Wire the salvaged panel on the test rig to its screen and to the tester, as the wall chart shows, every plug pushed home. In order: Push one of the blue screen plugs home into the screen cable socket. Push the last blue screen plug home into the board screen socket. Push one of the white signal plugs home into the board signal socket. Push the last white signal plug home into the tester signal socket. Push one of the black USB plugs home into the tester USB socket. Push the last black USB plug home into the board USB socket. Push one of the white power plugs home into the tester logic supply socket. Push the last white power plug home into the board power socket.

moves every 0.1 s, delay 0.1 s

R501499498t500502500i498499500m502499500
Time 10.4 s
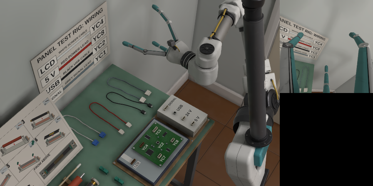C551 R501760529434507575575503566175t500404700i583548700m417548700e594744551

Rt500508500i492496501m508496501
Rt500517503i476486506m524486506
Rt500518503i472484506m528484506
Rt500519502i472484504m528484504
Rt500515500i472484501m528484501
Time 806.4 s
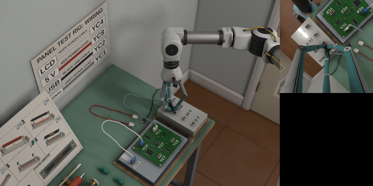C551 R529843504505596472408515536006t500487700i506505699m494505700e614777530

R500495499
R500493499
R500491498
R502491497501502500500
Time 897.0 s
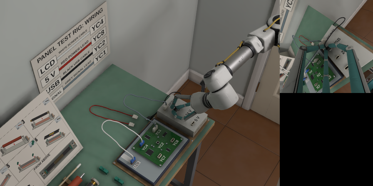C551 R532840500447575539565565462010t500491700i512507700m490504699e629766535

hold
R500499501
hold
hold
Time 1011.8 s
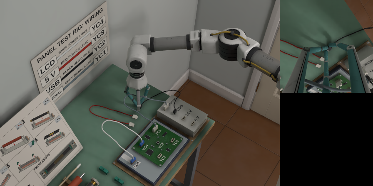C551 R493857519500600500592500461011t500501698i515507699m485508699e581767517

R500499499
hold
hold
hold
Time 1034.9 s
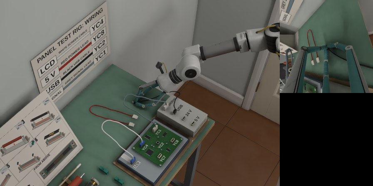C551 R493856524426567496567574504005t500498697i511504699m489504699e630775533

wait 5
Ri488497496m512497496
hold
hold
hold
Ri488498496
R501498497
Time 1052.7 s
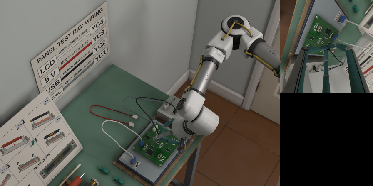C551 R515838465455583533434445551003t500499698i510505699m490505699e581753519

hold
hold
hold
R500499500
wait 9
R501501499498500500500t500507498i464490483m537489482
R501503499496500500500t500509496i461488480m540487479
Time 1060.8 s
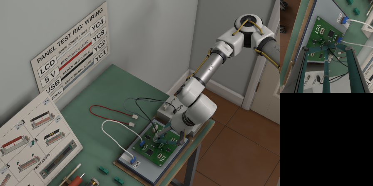C551 R515845466455588514435457562003t500500697i510505699m490506699e596759527

hold
R499499500
Ri461491481
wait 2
R500500500
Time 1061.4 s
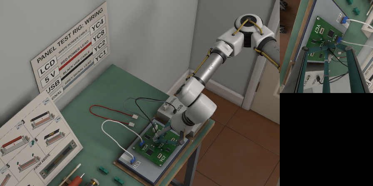C551 R515845466455588514435457562003t500500698i510505699m490506699e596759527

hold
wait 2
R500500500
hold
hold
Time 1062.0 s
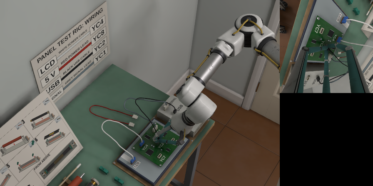C551 R515845466455588513435457562003t500500698i510505699m490506699e597759527

hold
R501500500
hold
hold
hold
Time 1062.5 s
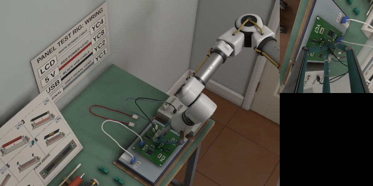C551 R515845466455588513435457562003t500500698i510505699m490506699e597759527

hold
hold
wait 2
R500500499505500500500
R500500497509500500500
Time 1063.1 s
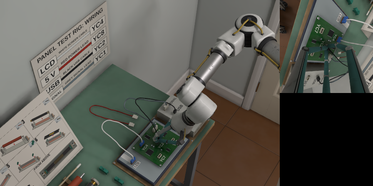C551 R515845466455588514435457562003t500500698i510505699m490506699e597759527

R500501495512500500500
R500501495514500500500
R501502494514499500500
R500502495514499500500
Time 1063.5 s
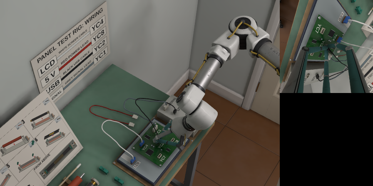C551 R515845466455586525434449555003t500500697i510505698m490506699e588759523

R500502496511500500500
hold
hold
R500500500501500500500
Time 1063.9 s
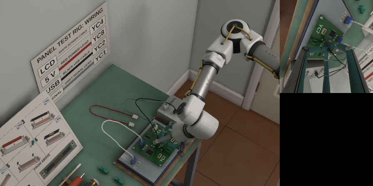C551 R515846465455583533434444550003t500500697i510505698m490506699e582759519

hold
hold
R501501500
R501502499
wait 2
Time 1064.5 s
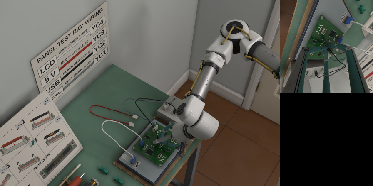C551 R515846465454583533434444550003t500500697i510505698m490506699e582759519

hold
R500502499
R500503499
hold
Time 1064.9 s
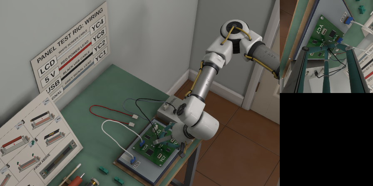C551 R515846465454583533434444550003t500500697i510505698m490506699e582759519

hold
R500503499
R500504499
hold
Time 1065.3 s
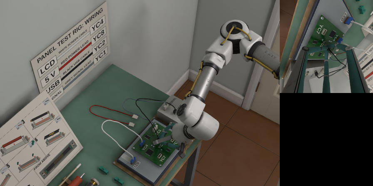C551 R515846465454583533434444550003t500501697i510505698m490506699e582759519

hold
hold
R500504500
R500505499
hold
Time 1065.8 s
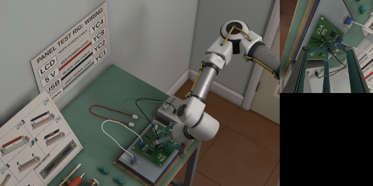C551 R515846465454583533434444550004t500501697i510506698m490506699e582759519

hold
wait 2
R500504500
R500505499
hold
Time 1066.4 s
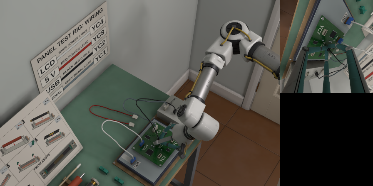C551 R515847465454583533434444550004t500501697i510506698m490507699e582759519

hold
hold
R500504500
R500505500
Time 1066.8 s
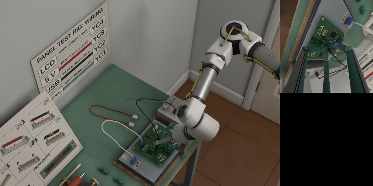C551 R516847465454583533434444550004t500501697i510506698m490507699e582760518

hold
R500506500
hold
hold
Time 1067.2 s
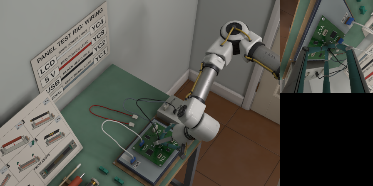C551 R516847465454583533434444550004t500501697i510506698m490507698e582760519

R500505500
hold
hold
R500506500
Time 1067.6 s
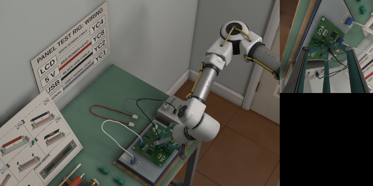C551 R516847464454583533434444550004t500501697i510506698m490507698e582760519

hold
hold
R500506500
hold
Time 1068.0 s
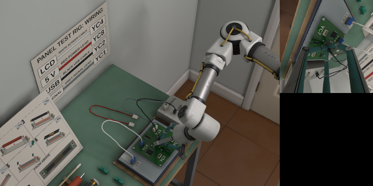C551 R516847464454582533434443550004t500501697i510506698m490507698e582760519

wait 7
R499505500
hold
hold
R498505501
hold
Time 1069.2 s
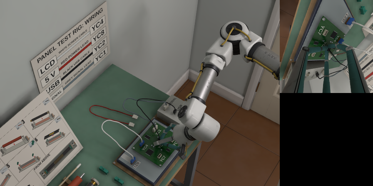C551 R516847464454583533434444550005t500502697i510507698m490507698e582760519

hold
hold
R498506501
R497506502
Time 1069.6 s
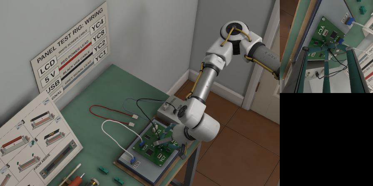C551 R516847464454583533434444550004t500501697i510506698m490507698e582760519

hold
hold
hold
hold
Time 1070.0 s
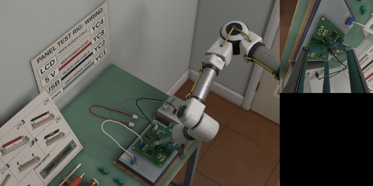C551 R515848465454583533434444550004t500501697i510506698m490507698e582760519

hold
hold
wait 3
R499503500e501497502
R500502500
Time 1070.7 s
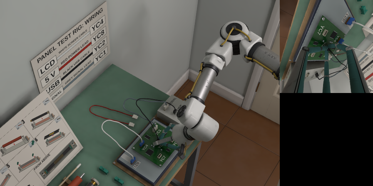C551 R515848465454583533434444550004t500501697i510506698m490507698e582760519

R500501500
R501500499
hold
Rm539488480
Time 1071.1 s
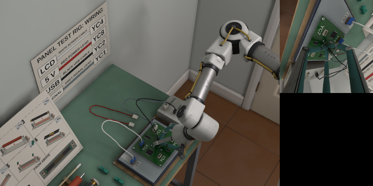C551 R515847465454583533434444550004t500501697i510506698m490507698e582759518

hold
hold
R501499499
hold
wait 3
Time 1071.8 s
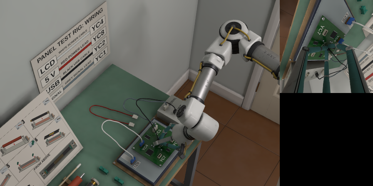C551 R515847465455583533434444550004t500501697i511505699m490507699e582759519

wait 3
Rt500503499i473490489m527490488
Rt500501499i491498497m509497497
Rt500499500i500501500m499500500
Rt500499500i501501500m499501500
R500499499t500498500i501501500m499501500
Rt500497500i501501499m498501499
Rt500490501i504503500m495503500
Rt500487501i505504500m494503500
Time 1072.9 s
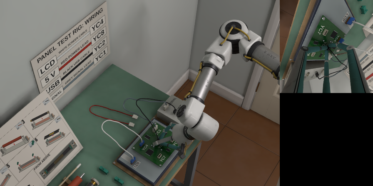C551 R516847465455583533434444550012t500496697i514508699m486509698e582759519

Rt500489502m497501501
Rt500494502i501501501m500499501
Rt500497501i498499501m502498501
Ri497498500m502498500
Rt500497500i497498500
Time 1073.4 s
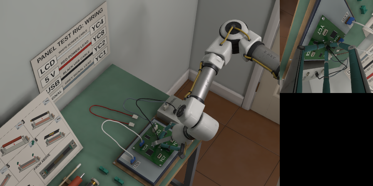C551 R515847465455583533434444550023t500485699i517510700m484509700e582759518

Rm501500500
Rt500497501
Rt500497501
hold
Rt500496501
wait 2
R501499498
R502497497t500495501
R504492496
R506487495
